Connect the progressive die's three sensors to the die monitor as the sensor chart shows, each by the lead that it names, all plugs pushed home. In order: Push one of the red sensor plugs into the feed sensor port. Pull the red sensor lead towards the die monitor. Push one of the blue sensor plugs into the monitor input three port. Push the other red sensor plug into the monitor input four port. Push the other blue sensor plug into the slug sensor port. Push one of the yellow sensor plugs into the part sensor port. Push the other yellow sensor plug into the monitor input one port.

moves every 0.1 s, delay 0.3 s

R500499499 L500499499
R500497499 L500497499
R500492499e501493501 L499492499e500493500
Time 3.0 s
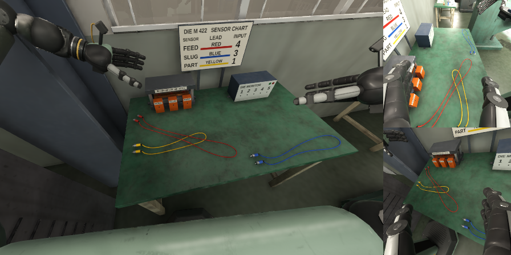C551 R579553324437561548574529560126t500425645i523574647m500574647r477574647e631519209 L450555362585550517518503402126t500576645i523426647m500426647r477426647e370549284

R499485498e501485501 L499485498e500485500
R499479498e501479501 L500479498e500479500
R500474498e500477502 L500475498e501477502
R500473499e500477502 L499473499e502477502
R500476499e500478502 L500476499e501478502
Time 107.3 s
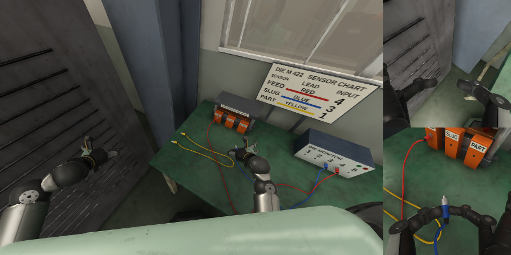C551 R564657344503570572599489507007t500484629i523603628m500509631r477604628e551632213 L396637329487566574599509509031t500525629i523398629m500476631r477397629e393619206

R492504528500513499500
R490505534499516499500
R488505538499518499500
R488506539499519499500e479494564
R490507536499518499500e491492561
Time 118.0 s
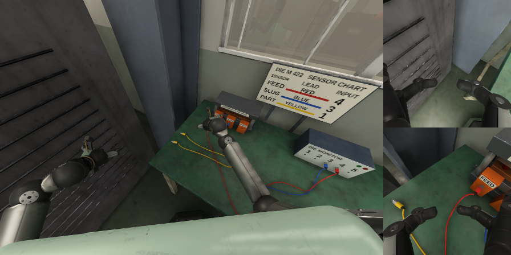C551 R522650386487570570594488530032t500474629i523602630m500524631r477603629e567633266 L396637329487566574599509509031t500525629i523398629m500476631r477397629e393619205

R477504496502481501500e475498503
R477505496501481502500e480497509
R476506496501482502500e484495514
R476506497501482501500
R476507497501481501500
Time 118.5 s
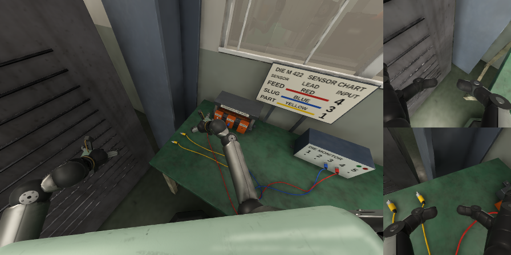C551 R509652384465568565581487557032t500474629i523602630m500524631r477603629e553634263 L396637329487566574599509509031t500525629i523398629m500476631r477397629e393619205

R478508497501481502500
R481512497501482502500
R484515497500482502500
R491518498500484502500
R496518499501487501500
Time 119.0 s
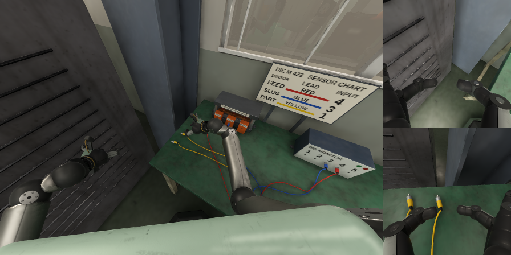C551 R495656382443565550557487581032t500474629i523602630m500524631r477603629e547631272 L396637329487566574599509509031t500525629i523398629m500476631r477397629e393619205

R499515499500491501500
R501509499500494501500
R502504499
hold
hold
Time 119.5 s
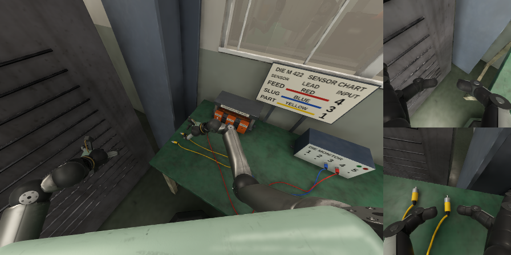C551 R489666381430563533532488594032t500474629i523602630m500524631r477603629e550627282 L396637329487566574599509509031t500525629i523398629m500476631r477397629e393619205

R496503502500502500500
R492507506500504500500
R490511506500505499500
R492513505500505499500
R496513502
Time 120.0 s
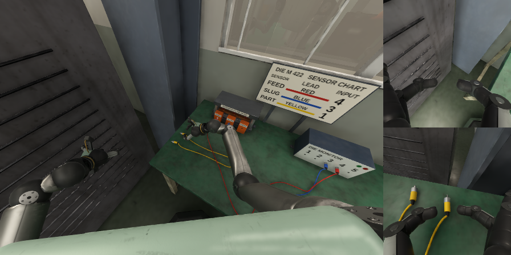C551 R488668382430563533533488594032t500474629i523602630m500524631r477603629e550626283 L396637329487566574599509509031t500525629i523398629m500476631r477397629e393619205

R500510500
R502507499
R501504499
R501501499
hold
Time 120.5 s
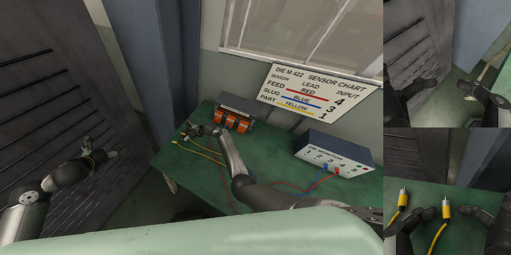C551 R485674384432564536538488592032t500474629i523602630m500524631r477603629e548627283 L396637329487566574599509509031t500525629i523398629m500476631r477397629e393619205

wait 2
R501500499t500502500m500498500
R501502499t500505500m500495500
R501503499m500495500
R501503499t500504500m500495500
R501504500m500495500
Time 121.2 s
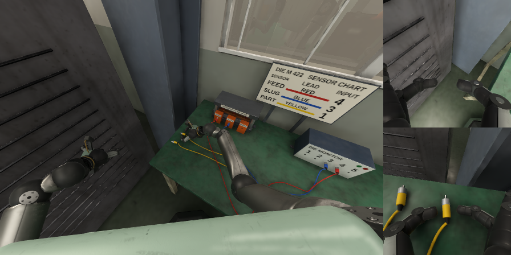C551 R485675384432563537538487592030t500475629i523602630m500523631r477603629e549627282 L396637329487566574599509509031t500525629i523398629m500476631r477397629e393619205

Rt500502500m500495500
R502504500t500502501m500495500
Rt500503501m500495500
Rt500503501m500495500
Rt500504501m500495500
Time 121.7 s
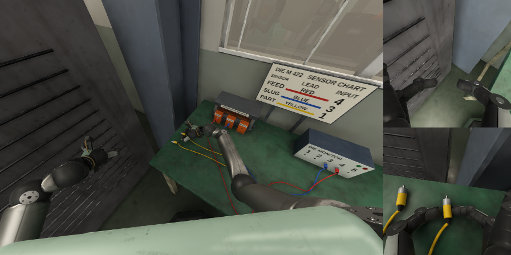C551 R485676384432563536538488592018t500480628i523602630m500515631r477603629e549627283 L396637329487566574599509509031t500525629i523398629m500476631r477397629e393619206

Rt500504501m500495500
Rt500499500m500499499
Rt500506497i500499501m500488492r500497502
Rt500513492i500496503m500478483r500495505
Rt500518488i500493505m500472476r500494505
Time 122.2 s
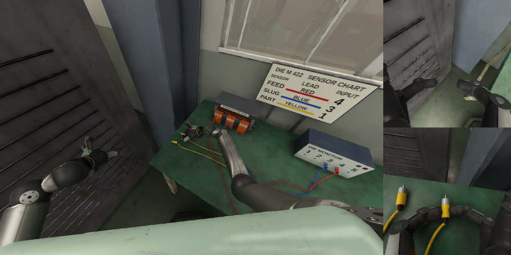C551 R485676384432563537538488592009t500483629i523602630m500510632r477603629e549627283 L396637329487566574599509509031t500525629i523398629m500476631r477397629e393619206

Rt500518489i500493505m500473477r500494505
Rt500519488i500494505m500471476r500494505
Rt500519489i500493504r500494505
Ri500506495r500502498
Ri500512490r500505496
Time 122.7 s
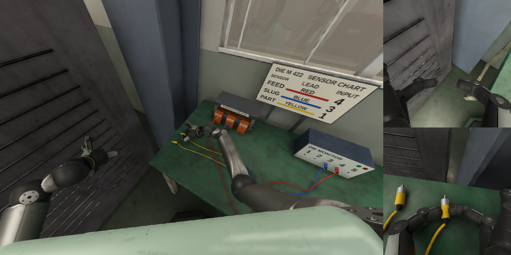C551 R485676385432563537538487592008t500483628i523595635m500509630r477601630e549627283 L396637329487566574599509509031t500525629i523398629m500476631r477397629e393619206

Rr500506494
Ri500506495r500505495
Rr500501500
Rr500498502
Rr500496504
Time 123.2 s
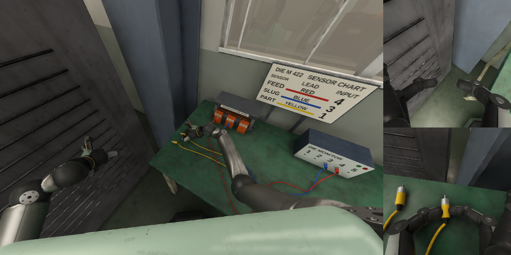C551 R485676385432563537538487592008t500484628i523603629m500509631r477605627e549627283 L396637329487566574599509509031t500525629i523398629m500476631r477397629e393619206

hold
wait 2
R501500499
R502496499
R502489499500501500500
R504482499500502501500
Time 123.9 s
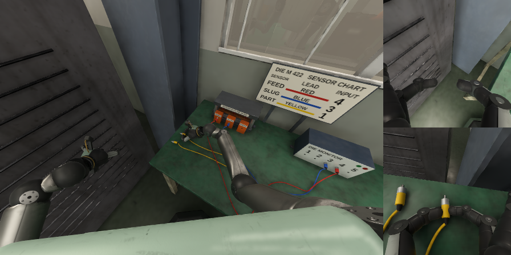C551 R485676385432563537538487592008t500484628i523603629m500509631r477602630e549627283 L396637329487566574599509509031t500525629i523398629m500476631r477397629e393619206

R509479497501505501500
R516479495500508500500
R523482494500512500500
R528485493500515500500
R531487492500517500500
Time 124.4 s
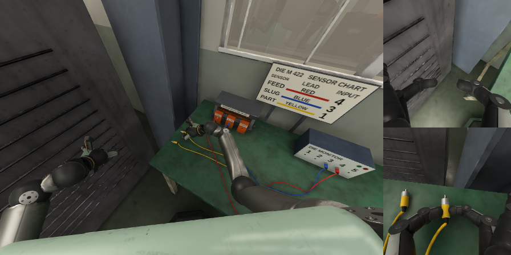C551 R487670384433563540541487590007t500484628i523603629m500509631r477601631e548628279 L396637329487566574599509509031t500525629i523398629m500476631r477397629e393619205

R532488493500518500500
R532490492500518500500
R532490492500517500500
R533491493500518500500
R533492493500518500500
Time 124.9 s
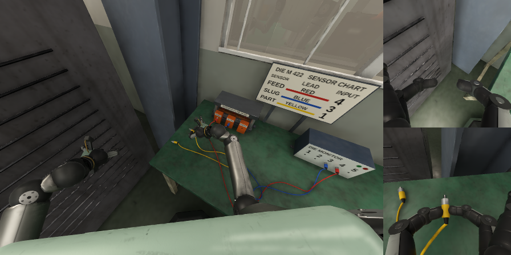C551 R503662381448564556565487575007t500484628i523603629m500509631r477601631e549634264 L396637329487566574599509509031t500525629i523398629m500476631r477397629e393619205

R532493492500518500500
R532494492500518500500
R532496493500517500500
R533497493500518499500
R532497493500518499500
